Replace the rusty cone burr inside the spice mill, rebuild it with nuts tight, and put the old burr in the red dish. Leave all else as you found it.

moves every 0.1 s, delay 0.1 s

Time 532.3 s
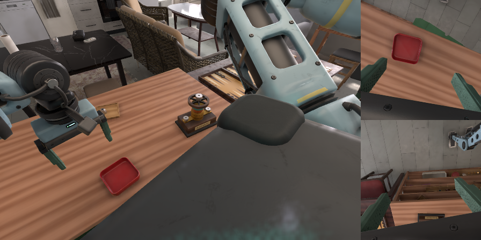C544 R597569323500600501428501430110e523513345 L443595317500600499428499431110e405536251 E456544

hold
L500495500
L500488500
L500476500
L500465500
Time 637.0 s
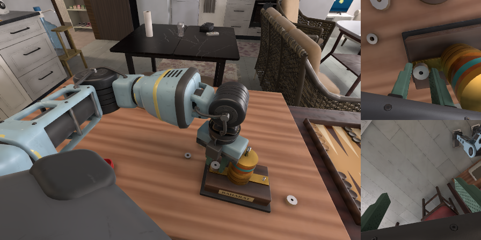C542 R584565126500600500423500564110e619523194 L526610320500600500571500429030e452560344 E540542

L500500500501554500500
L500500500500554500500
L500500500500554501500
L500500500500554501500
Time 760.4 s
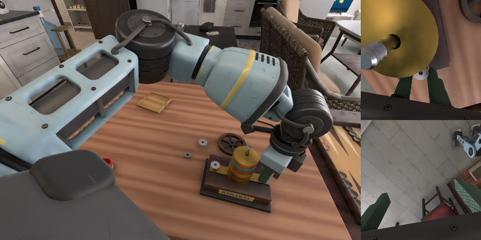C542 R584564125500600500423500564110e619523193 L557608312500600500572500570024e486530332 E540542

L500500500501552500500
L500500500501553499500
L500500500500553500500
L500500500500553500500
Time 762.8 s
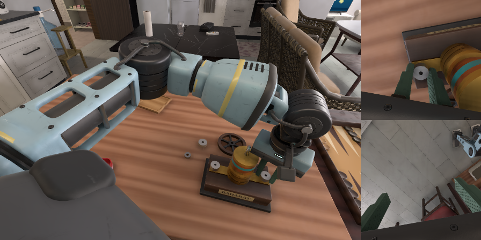C542 R584564125500600500423500564110e619523193 L557608312500600500429500571024e484541335 E540542

L500500501501553500500
L500500501501550500500e500499500
L500500501501531500500
L500500501501511500500
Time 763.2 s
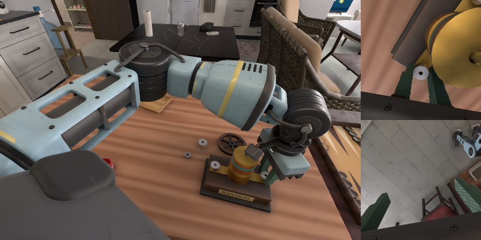C542 R584564125500600500423500564110e619523193 L557608311500600499499501600024e484542335 E540542

hold
hold
L500501501501477500510
L500501501500455500506
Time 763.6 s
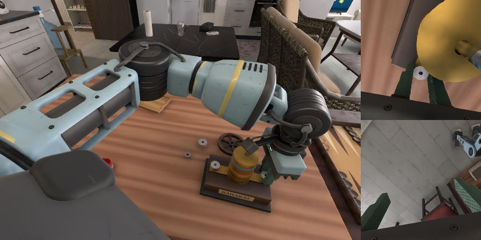C542 R584564125500600500423500564110e619522193 L557608311500600499509501600024e484542335 E540542

L500501501500446500500
L500500499500445500500e501494499
L500500499500446500500
L500499499500446500500
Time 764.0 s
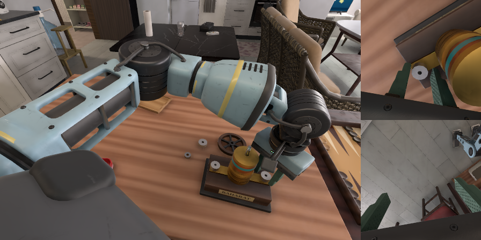C542 R584564125500600500423500564110e619522193 L557609312500600500440500580034e484541335 E540542

L500500500500446500500
L500500500500446500500
L500500500499445499500
L500500500499445499500e499494500
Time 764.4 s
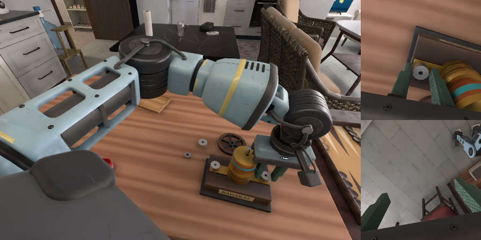C542 R584564125500600500423500564110e619523193 L557608312500600500401500512030e485540334 E540542

L500500500500446500500
L501500500500446500500
L500500500499446500500
L500500500499446500500
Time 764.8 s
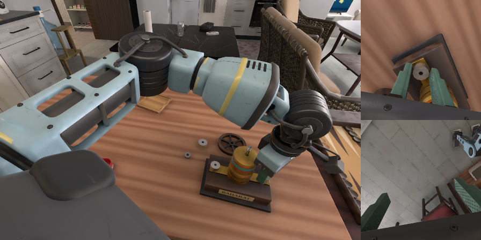C542 R584564125500600500423500564110e619523193 L558609312500600500423500436030e485539334 E540542

L500500500500446500500
L500500500500446500500e501495499
L500499500500446499500
L500500500500445499500
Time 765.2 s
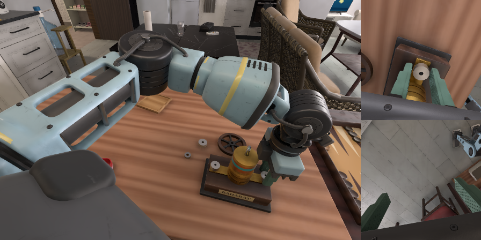C542 R584564125500600500423501564110e619523193 L557609312500600500493500400030e485538334 E540542

L500500500499445500500
L500500500499446500500e502493498
L500500500500446500500
L500500499500446500500
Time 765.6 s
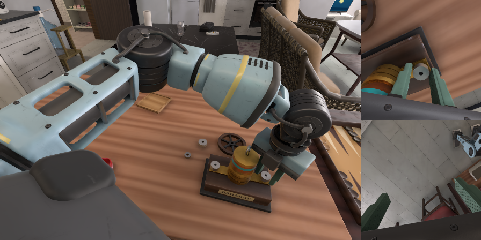C542 R584563125500600500423501564110e619522193 L557608312500600500568500426030e485535334 E540542

L500500499499446500500
L500500500499446500500
L500500501500446500500
L500500500500446500500e502492498
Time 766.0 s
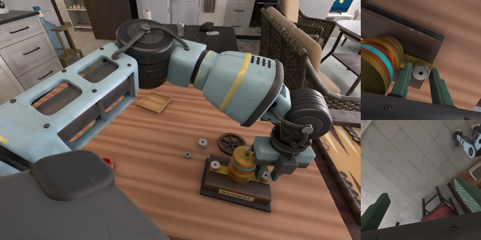C542 R584563125500600500423500564110e619522193 L557608312500600500600500498030e486534333 E540542

L500500499499445500500
L500500500499453500470
L500500500500491500500
L500500500501531500500
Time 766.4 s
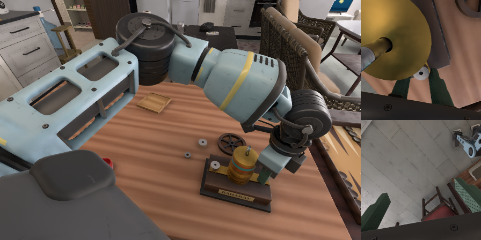C542 R584564125500600500423500564110e619523193 L557609312500600500573500569025e486531332 E540542

L500500500500550500500
L500500500500554500500
L500500500501555500500e499503501
L500500500501555500500
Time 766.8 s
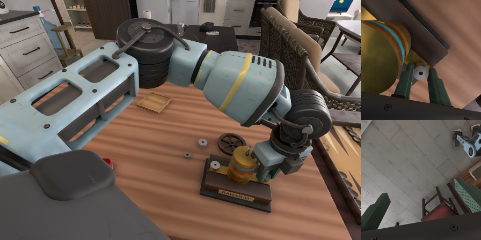C542 R584564125500600500423500564110e619523193 L557609312500600500599500515024e486534333 E540542

L500500501501554500500
L500500501500554500500
L500500501501554500500
L500500501501554500500e498501501
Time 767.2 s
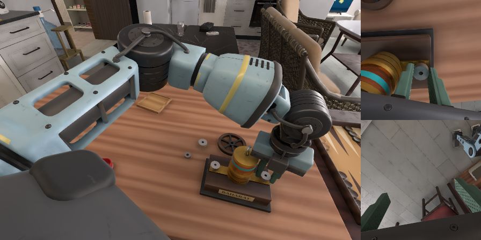C542 R584564125500600500423500564110e619523193 L557609312500600500579500438024e485536334 E540542

L500500501501555500500
L500500501501555500500
L500500501501554500500
L500500501501554500500
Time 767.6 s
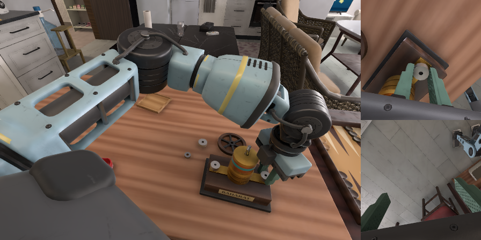C542 R584564125500600500423500564110e619522193 L557609312500600500509500400024e485537334 E540542

L500500501501554500500
L500500501501554500500e500501500
L500500501501554500500
L500500501501555500500
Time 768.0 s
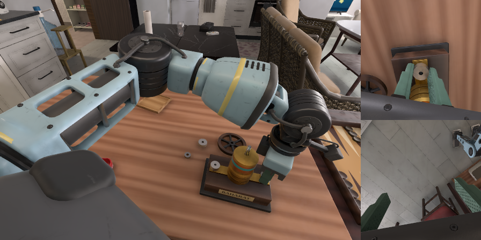C542 R584564125500600500423500564110e619522193 L557609312500600499435499424024e485539334 E540542

L500500501501555499500
L500500501501554499500e501501500
L500500500501554499500
L500500500501554499500
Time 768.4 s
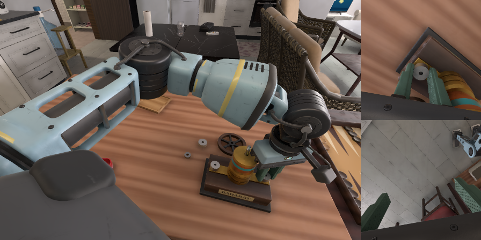C542 R584564125500600500423500564110e619523193 L557609312499600499400499496024e485541335 E540542

L500500501501555499500
L500500501501555499500
L500500501501554500500e500500500
L500500501501554500500
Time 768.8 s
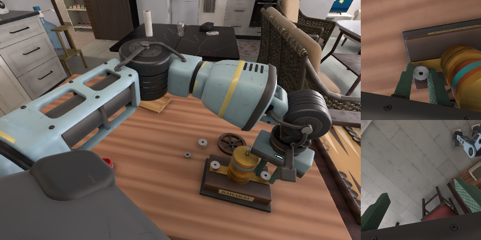C542 R584564125500600500423500564110e619523193 L557609312500600500428500570024e484542335 E540542

L500500501501554500500
L500500501501551500500
L500500501500532500500
hold
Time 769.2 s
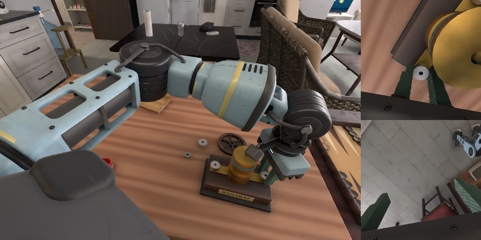C542 R584564125500600500423500564110e619522193 L557609311500600500499500600024e484543335 E540542

hold
L500500501501500500500
hold
L500500501500496500510
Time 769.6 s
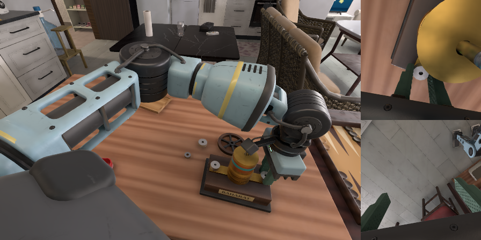C542 R584564125500600500423500564110e619522193 L557609311500600500509500600024e484543335 E540542

L500500501500477500506e499496500
L500500500500457500500
L500500499500448500500
L500501499500446500500
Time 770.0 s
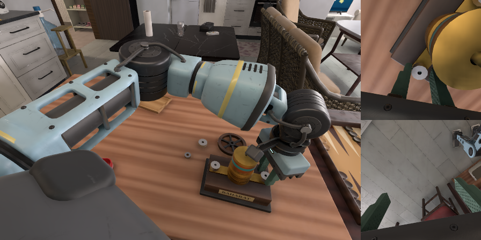C542 R584564125500600500423500564110e619523193 L558609312500600500477500597030e484542335 E540542

L500500499500445500500e501496499
L500500500499446500500
L500500500499446499500
L500500500500446500500
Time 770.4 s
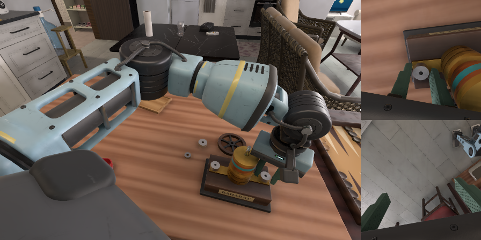C542 R584564125500600500423500564110e619523193 L558609312500600500414500551030e485542335 E540542

L500499500500446500500e501494499
L500500500500446500500
L500500500499445500500
L500500500499445499500
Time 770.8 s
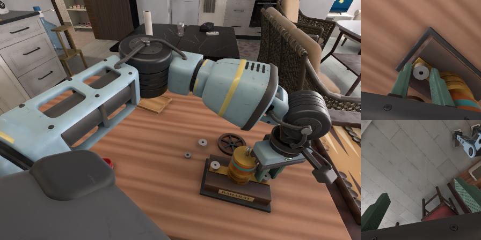C542 R584564125500600500423500564110e619523193 L557609312500600500404500473030e485540334 E540542

L500500500500446499500
L500500500500446500500e501495499
L500500500499446500500
L500500500499446500500
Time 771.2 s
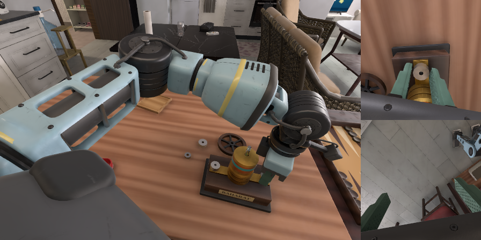C542 R584564125500600500423501564110e619523193 L558609312500600500454500411030e485539334 E540542

L500500500500446500500e500494499
L500500500500446500500
L500500500500446500500
L500500500500446500500
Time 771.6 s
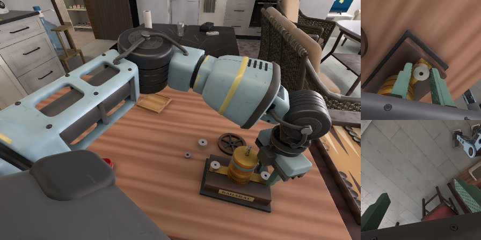C542 R584564125500600500423500564110e619523193 L557609312500600500532500405030e485537334 E540542

L500499500499446500500
L500500500499446500500e502493498
L500500500500446500500
L500500499500446500500
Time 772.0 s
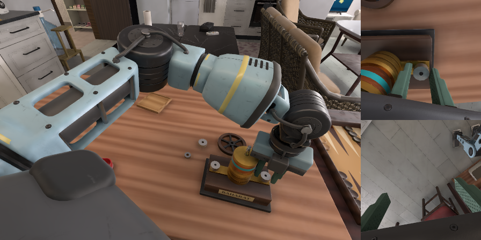C542 R584564125500600500423500564110e619523193 L557609312500600500591500458030e485535333 E540542

L500500500500446500500
L500500500500446500500
L500500500499446500500
L500500499499453500470e501494499
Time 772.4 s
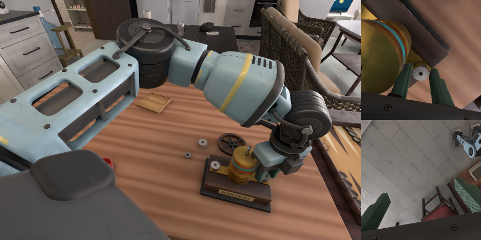C542 R584564125500600500423500564110e619523193 L557609312500600500593500537030e486533333 E540542

L500500500500490500500
L500500500501531500500
L500500500501551500500
L500500500500554500500
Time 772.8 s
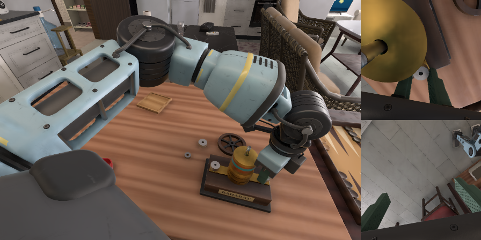C542 R584564125500600500423500564110e619523193 L557609312500600500586500552024e486533333 E540542

L500500500500554500500
L500500500501554499500e499501501
L500500500501554500500
L500500500501555500500
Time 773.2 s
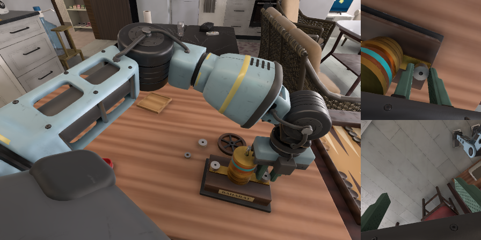C542 R584564125500600500423501564110e619523193 L557609311500600500597500474024e486535333 E540542

L500500500500555500500
L500500500500554500500
L500500501501554500500
L500500501501554500500
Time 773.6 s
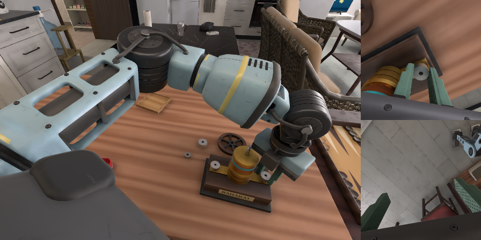C542 R584563125500600500423500564110e619522193 L557609311500600500547500412024e485537334 E540542

L500500501501554500500e500501500
L500500501501554500500
L500500501501554500500
L500500501501554500500
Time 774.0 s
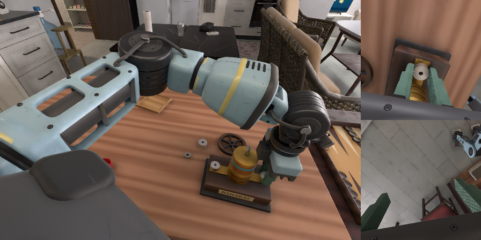C542 R584564125500600500423500564110e619523193 L557609312500600499469499405024e485539334 E540542

L500500501501554500500
L500500501501555500500e500500500
L500500501501554499500
L500500501501554499500
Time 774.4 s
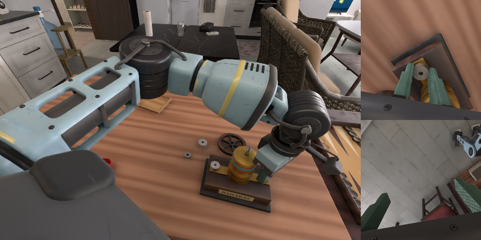C542 R584564125500600500423500564110e619523193 L557609312499600499410499457024e485540334 E540542

L500500501501554499500
L500500501501554499500
L500500501501554499500
L500500501501554500500e500500500
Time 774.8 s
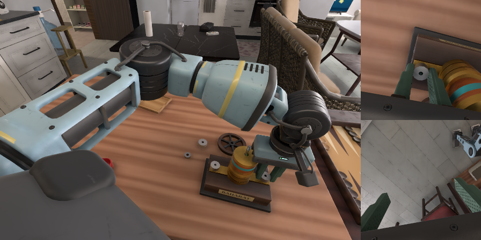C542 R584564125500600500423500564110e619523193 L557609312500600500407500536024e485542335 E540542

L500501501501555500500
L500501501501555500500
L500501501501554500500
L500501501501550500500
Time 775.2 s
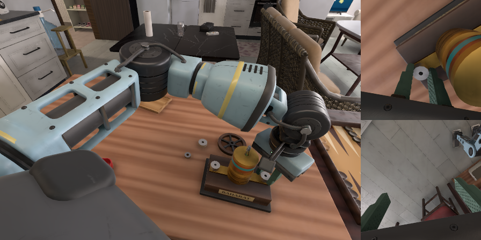C542 R584564125500600500423500564110e619523193 L558609312500600500462500592024e484543335 E540542

L500501501501532500500
L500501501501512500500
hold
hold
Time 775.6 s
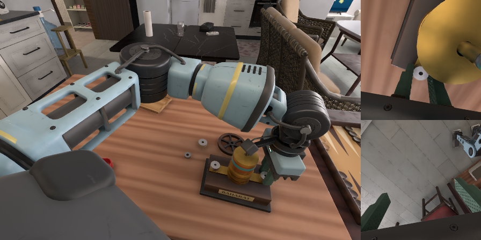C542 R584564125500600500423500564110e619523193 L557609312500600499509501600024e484544335 E540542

L500500501501477500510e502496499
L500500501500454500506
L500500499500446500500
L500500499500446500500e501495499
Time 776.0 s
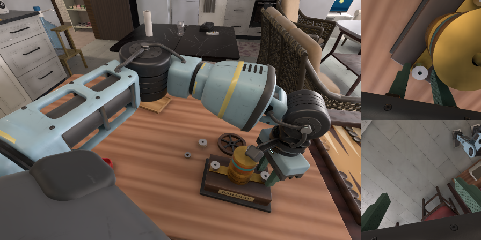C542 R584564125500600500423500564110e619523193 L557609312500600500477500597032e484543335 E540542

L500500499500446500500
L500500500500446500500
L500500500499446500500
L500500500500446499500
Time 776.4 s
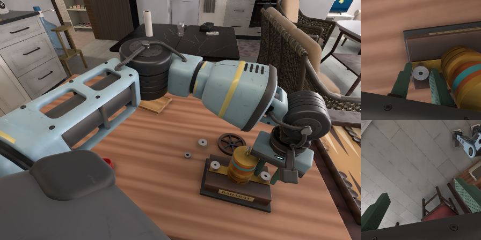C542 R584564125500600500423500564110e619523193 L557609312500600500414500550030e485542335 E540542

L500500500500446499500e499494500
L500500500499446500500
L500499500499446500500
L500500500500446500500
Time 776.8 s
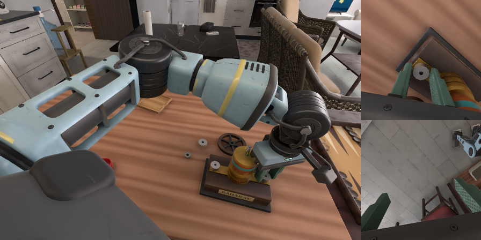C542 R584564125500600500423500564110e619523193 L558609312500600500404500472030e485540334 E540542

L500500500500446500500
L500500500500446500500
L500500500500446499500e501494499
L500500500500445499500
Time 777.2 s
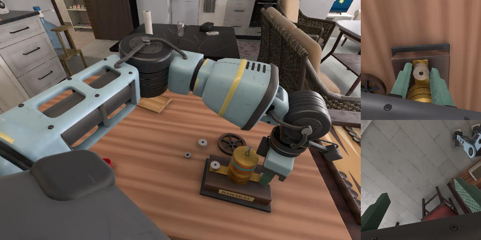C542 R584564125500600500423500564110e619523193 L557609312500600500453500411030e485540334 E540542

L500499500499446500500
L500500500499446500500
L500500500500446500500
L500500500500446500500e502493498
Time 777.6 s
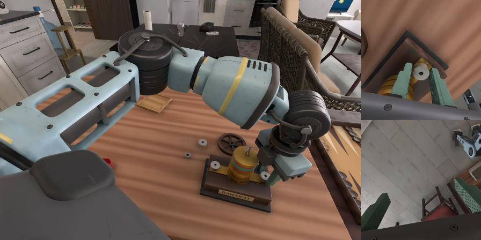C542 R584564125500600500423500564110e619523193 L558609312500600500532500405030e485538334 E540542

L500500500499446500500
L500499500499446499500
L500500500500446500500
L500500500500446500500
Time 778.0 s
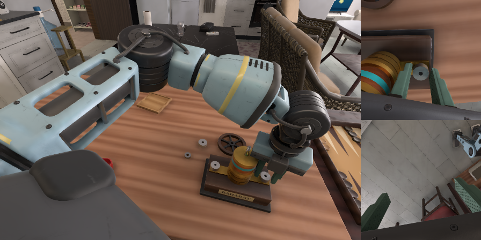C542 R584564125500600500423500564110e619523193 L557609312500600500591500458030e485536334 E540542

L500500499499446500500e502493498
L500500499499446500500
L500500500500446500500
L500499500500453500470
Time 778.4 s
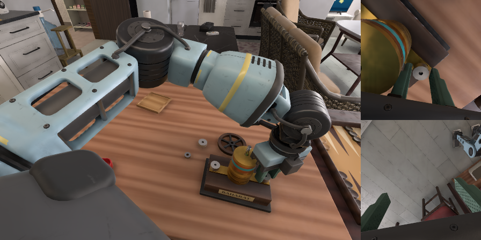C542 R584564125500600500423501564110e619523193 L557609312500600500593500537030e486533333 E540542

L500500500500490500500
L500500500500531500500
L500500500500551500500
L500500500500554500500e500504501
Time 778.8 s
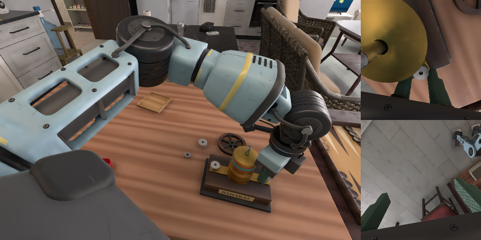C542 R584564125500600500423500564110e619523193 L557609312500600500586500552025e486533333 E540542

L500500500501554500500
L500500500501554500500
L500500501501554500500
L500500501501554500500
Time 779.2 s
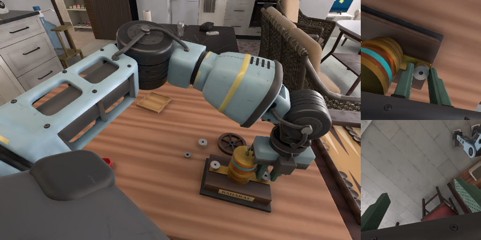C542 R584563125500600500423500564110e619522193 L557609311500600500596500474025e485535333 E540542

L500500501501554500500
L500500501501554500500e500500500
L500500501501554500500
L500500501501555500500
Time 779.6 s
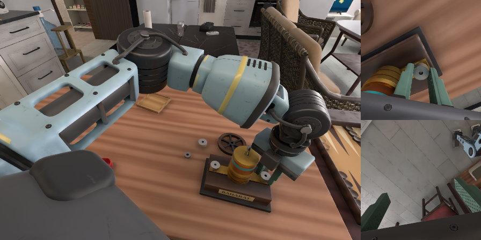C542 R584563125500600500423500564110e619522193 L557609311500600499548499412025e485537334 E540542

L500500501501555500500
L500500501501554500500
L500500501502554500500
L500500501502554500500
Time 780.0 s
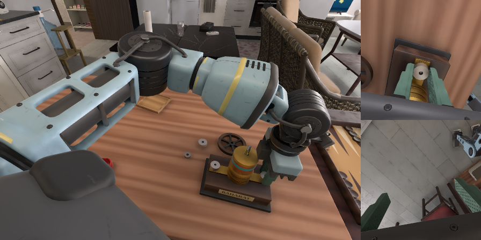C542 R584564125500600500423500564110e619522193 L557609311500600499469499405025e485539334 E540542

L500500501501554499500e500499500
L500500501501554499500
L500500501501554499500
L500500501501554500500
